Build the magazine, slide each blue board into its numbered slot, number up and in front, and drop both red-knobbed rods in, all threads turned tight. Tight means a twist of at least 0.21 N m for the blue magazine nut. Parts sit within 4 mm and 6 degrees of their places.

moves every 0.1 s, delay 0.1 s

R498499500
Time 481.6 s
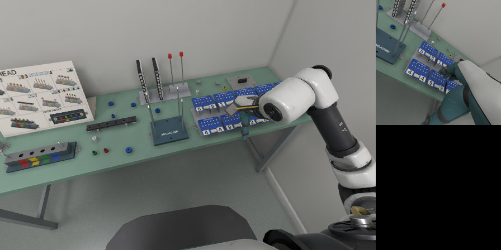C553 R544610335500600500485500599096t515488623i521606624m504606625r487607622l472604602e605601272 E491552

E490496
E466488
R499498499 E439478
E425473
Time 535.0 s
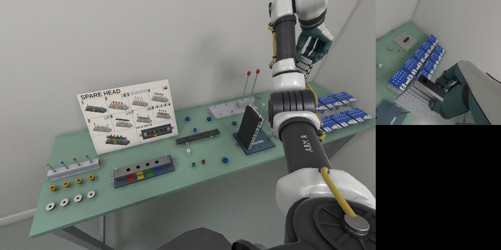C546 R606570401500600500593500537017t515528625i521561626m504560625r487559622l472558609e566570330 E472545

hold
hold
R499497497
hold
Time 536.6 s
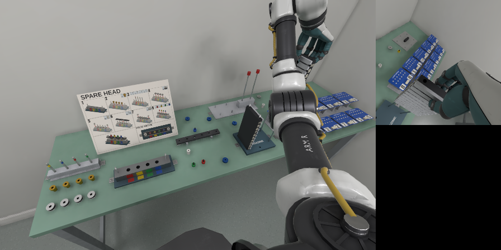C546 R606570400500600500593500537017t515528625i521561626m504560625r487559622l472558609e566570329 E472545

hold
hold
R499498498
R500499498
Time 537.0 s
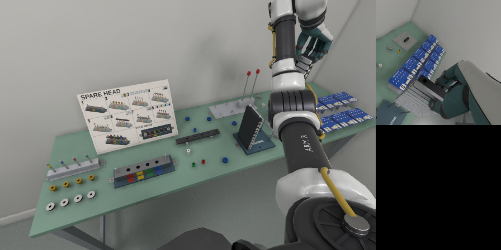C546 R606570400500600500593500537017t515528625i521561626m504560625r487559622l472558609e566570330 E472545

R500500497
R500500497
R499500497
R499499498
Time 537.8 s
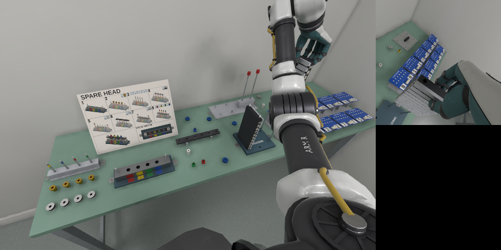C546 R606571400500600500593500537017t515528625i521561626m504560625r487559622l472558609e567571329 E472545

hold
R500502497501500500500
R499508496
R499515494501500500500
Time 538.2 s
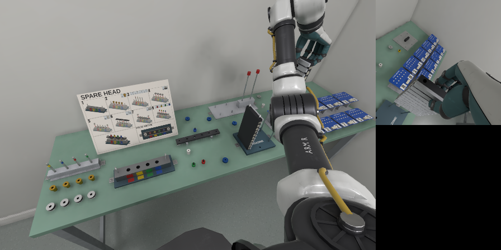C546 R606573400500600500593500537017t515528625i521560626m504560625r487559622l472558609e568574328 E472545

R500519494
R500529496501500500500
R500534497
R499538497
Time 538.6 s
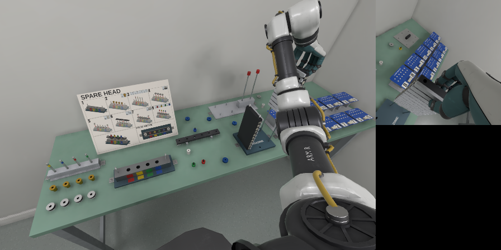C546 R606585399500600502593499537017t515528625i521560626m504560625r487559622l472558610e575582322 E472545

R499539497
R499539497t498520494m500497499r501496498l500498500
R500538497
R500538498
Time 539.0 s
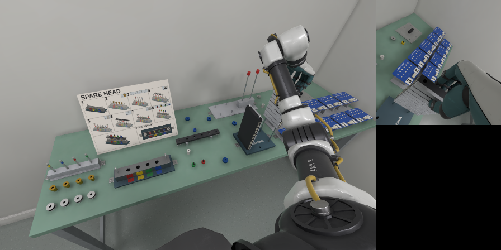C546 R606602399500600502593499537017t515528625i521560626m504560625r487559621l471558610e580589316 E472545

R500540498
R499540498r501497499
R499538498
R499531498
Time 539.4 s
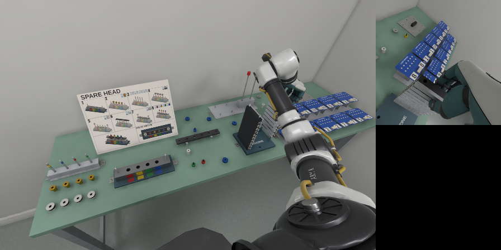C546 R606619399500600501593500537017t515528625i521560626m504560625r488559621l471558610e582595311 E472545

R499524498
R499515498
R499510498
hold
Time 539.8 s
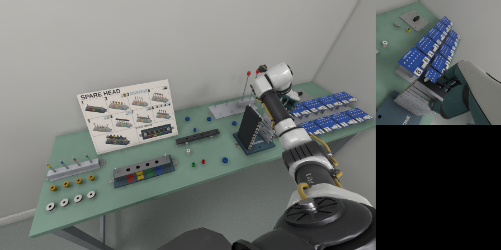C546 R606627399500600501593500537017t515528625i521561626m504560625r488559622l471558610e581598309 E472545

R499499498
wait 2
R499500498t499510497i500495498m500498499r500499499l500499500
Rt501500500i500499500m500499500r500499500l500501500
Rt500498500i500502500m500502500r500502500l500502500
R499499498t500496500i500504500m500504500r500504500l500504500
Rt499491500i500512499m500511500r500512500l500514499
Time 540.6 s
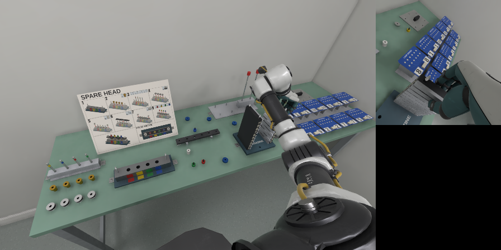C546 R606628399500600502593499537020t516527625i521562626m504562625r488560622l472559610e581598309 E472545

Rt499485500i500520499m500517500r500518500l500521500
Rt500489499i500515499l500516500
Rt500495500i500507500r500509500l501511499
hold
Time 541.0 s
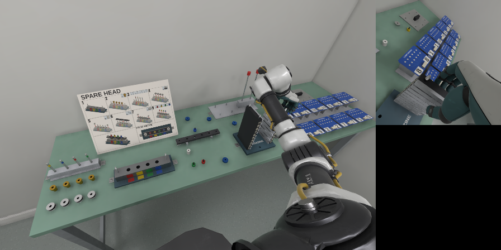C546 R606628399500600501593500537050t515514624i521580625m504578625r488578622l471579610e581599309 E472545

hold
R500495498
R499491498
R499483499
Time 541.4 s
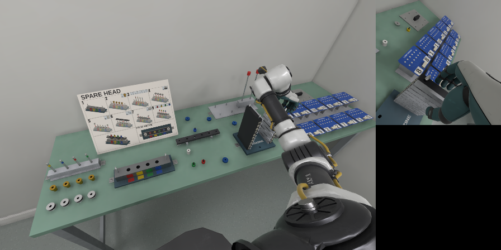C546 R606627399500600501593500537050t515514625i521580626m504579625r488579622l472582609e582598309 E472545

R499473499
R500465499
R499462498
R499467498
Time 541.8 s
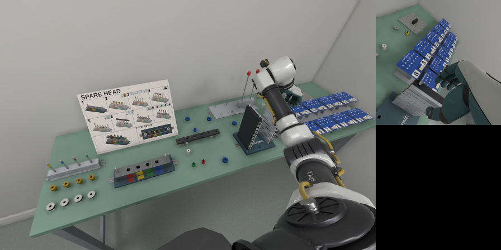C546 R606617399500600502593499537050t515514625i521580626m504579625r488579622l472582609e582594312 E472545

R499476498
R500487499
R500493499
hold
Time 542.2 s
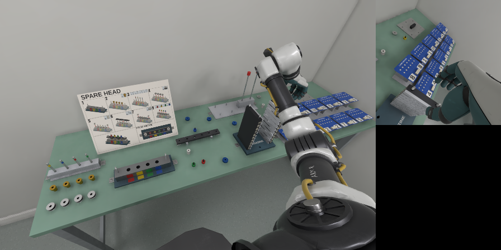C546 R606609399500600502593499537050t515514625i521580626m504579625r488579622l472582609e582592314 E472545

hold
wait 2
R499499499
hold
hold
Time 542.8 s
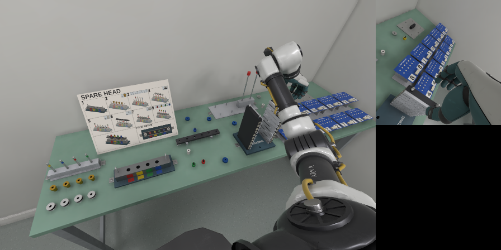C546 R606609399500600502593500537050t515514625i521580626m504579625r488579622l472582609e581592314 E472545

R499498499
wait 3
Rt500497500i500504500m501502500r500499500
Rt500489501i501512501m501508501r500485494l501493500
Rt500480500i502519500m502518501r501466477l504472493
Rt500478498i502519499m502523500r502464457l507458472
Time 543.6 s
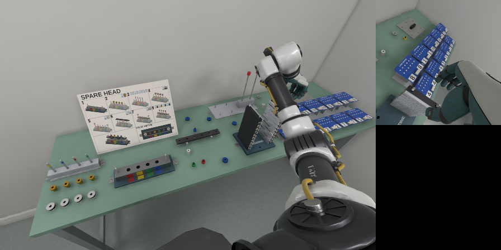C546 R606609399500600502593500537063t515508626i522588626m504584626r488570619l473578609e581592314 E472545

Rt500484497m502519499r501476455l505466456
Ri501508498l503484461
Rr501499489l500499480
Rr501500497l501500494
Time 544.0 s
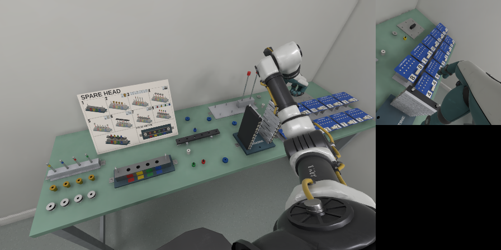C546 R606609399500600502593500537096t515488623i524604625m507606625r490539571l479538565e581592314 E472545

Rr500500498l501500498
Rr500501496l500500497 B500499500
B500496501
Rr500500499 B499493502
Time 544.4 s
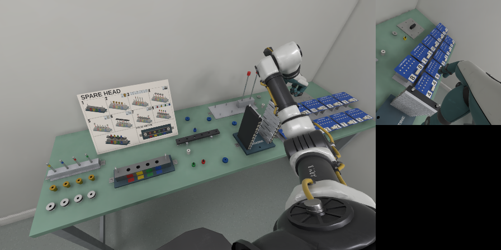C545 R606609400500600502593499537096t515488623i524606624m507606625r490540567l479539560e582592314 E472545

Rr500500499 B498490503
B498487503
B498483504
B497480504
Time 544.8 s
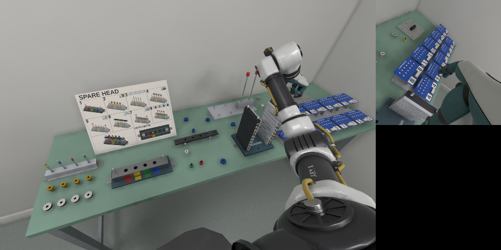C545 R606609400500600502593500537096t515488623i524606624m507606625r490540566l479539560e582592314 E472545

B497477505
B497475506
B496472507
B496470508
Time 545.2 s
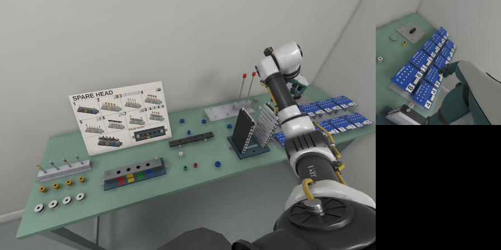C546 R606609400500600502593499537096t515488623i524606624m507606625r490540566l479539560e582592314 E472545

B496467508
B495465508
B495463509
B495461510
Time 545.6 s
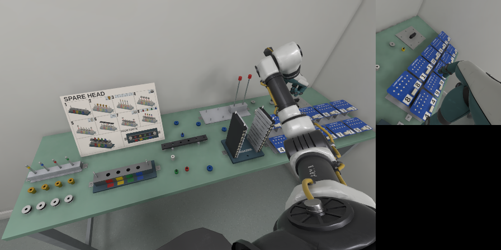C546 R606609400500600502593500537096t515488623i524606624m507606625r490540566l479539560e581592314 E472545

B495459510
B494457510
B494455511
B494454511
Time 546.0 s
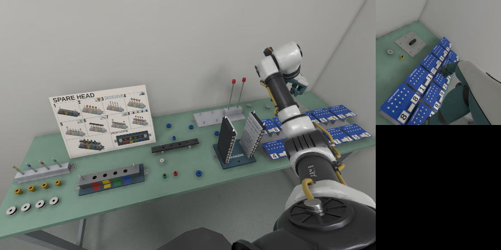C546 R606609400500600502593499537096t515488623i524606624m507606625r490540566l479539560e582592314 E472545

B494454511
B494453511
B494452512
B494451512
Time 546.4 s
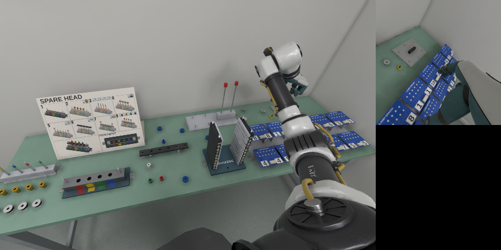C546 R606609399500600502593499537096t515488623i524606624m507606625r490540566l479539560e581592314 E472545

B494451512
B493450512
B493450512
B494451512
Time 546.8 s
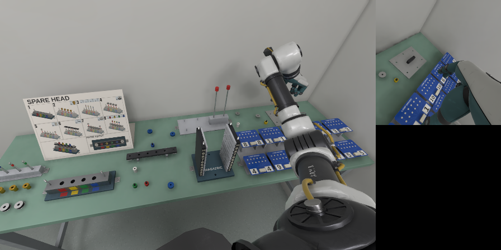C546 R606609399500600501593500537096t515488623i524606624m507606625r490540566l479539560e581592314 E472545

B494452512
B494453511
B494453511
B494454511
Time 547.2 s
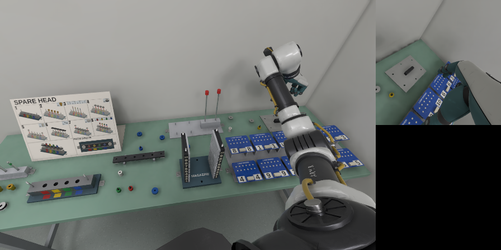C546 R606609399500600502593499537096t515488623i524606624m507606625r490540566l479539560e581592314 E472545

B494456511
B494458510
B495460509
B495461509
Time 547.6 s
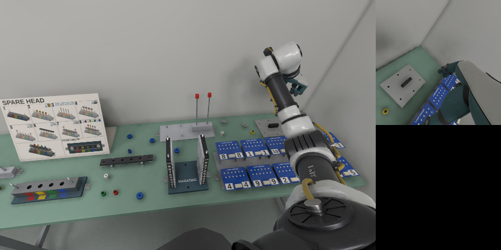C546 R606609399500600502593500537096t515488623i524606624m507606625r490540566l479539560e581592314 E472545

B496464509
B496466509
B496469508
B496470507
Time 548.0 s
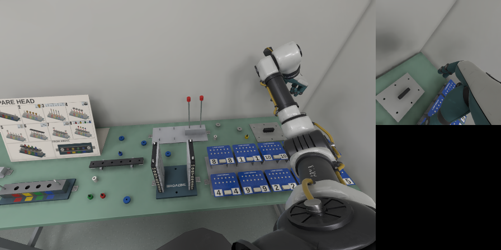C546 R606609399500600501593500537096t515488623i524606624m507606625r490540566l479539560e581592313 E472545

B496473506
B496477505
B497480505
B498482505
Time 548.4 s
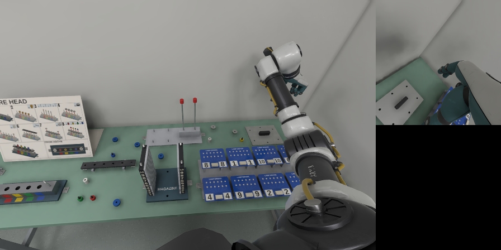C546 R606609399500600502593500537096t515488623i524606624m507606625r490540566l479539560e581592314 E472545

B498485504
B498488503
B499492502
B500495501
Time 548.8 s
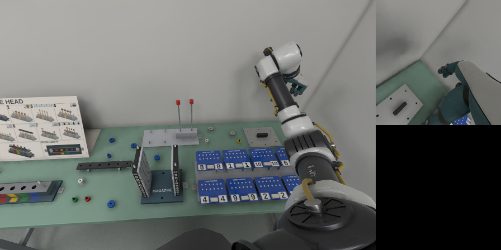C546 R606609399500600501593500537096t515488623i524606624m507606625r490540566l479539560e581592313 E472545

hold
hold
hold
hold
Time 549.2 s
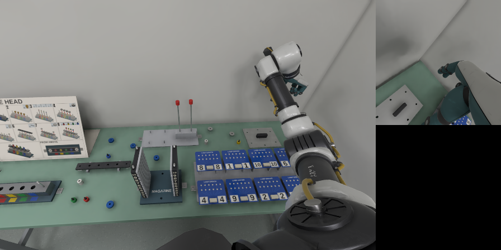C546 R606609399500600502593499537096t515488623i524606624m507606625r490540566l479539560e581592314 E472545

hold
R500504499500498500500t500508502i500494502m500495500
R499512498500495500500t500517501i500484501m500488500
R498524498500490500500i500485501m500488500
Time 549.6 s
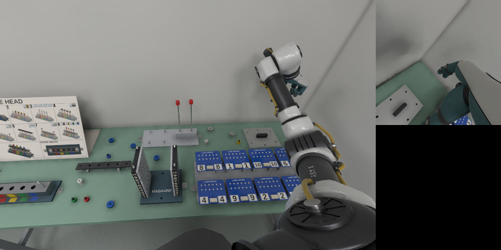C546 R606612399500600501592500540090t515495625i524599626m507601625r490540566l479539560e583593312 E472545

R497534498500485500500t500511500i500490500m500488500
R497540499500482500500t500512500i500490500m500488500
R497542499500480500500t500514500i500489500m500488500
R497540499501479500500i500490500m500488500
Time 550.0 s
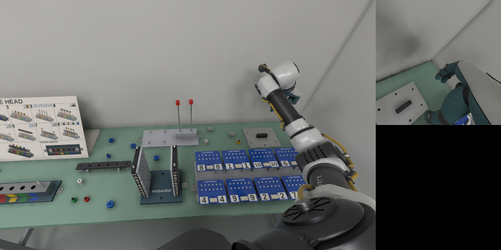C546 R605627400500600501580500560057t515512625i524583626m507585625r490540566l479539560e590596304 E472545

R497537499501479500500t500504500i500496500m500493500
R497532499500479500500t500502500i500495500m500495500
R497529499500479500500t500499500i500498500m500499500
R497526499500479500500t501507499i500495499m500496499r500501499l500501498
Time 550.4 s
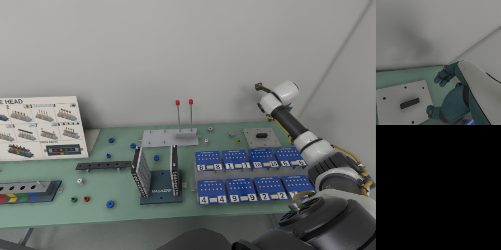C546 R604642400500600500559500581045t515517624i524577626m506578625r490540566l479539560e595597297 E472545

R497524499500480500500t500502500i500498500m500498500r500501500l500500499
R498522499501480500500t501509499i500494499m500494499r500501498l500501498
R498522499501479500500t500498500i500501500m500499500r500500501l500500501
R499520499500479500500i500501500
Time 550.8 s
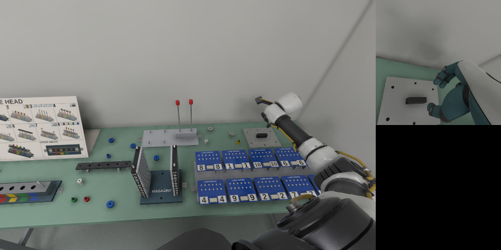C546 R603652400500600501534499594035t516523624i524572625m506573625r490541565l478539558e597597295 E472545

R498520499500479500500
R498520499500479500500
R498519499500480500500m500501500
R498515500500483500500
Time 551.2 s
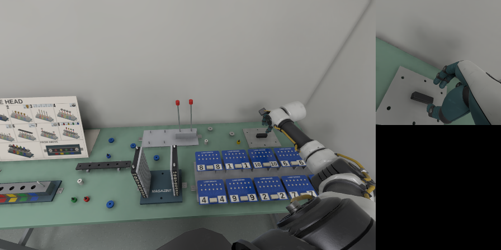C546 R603660400499600500506500600041t515519624i524575625m506575625r490540566l478539560e595599296 E472545

R498511499500487499500
R499505499501492499500
hold
R499498499500500500500
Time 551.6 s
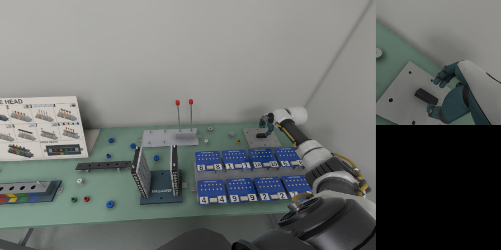C546 R603664400500600501493499600041t515519624i524575625m507575625r490540566l478539560e593600297 E472545

R499497498
hold
hold
R499503499
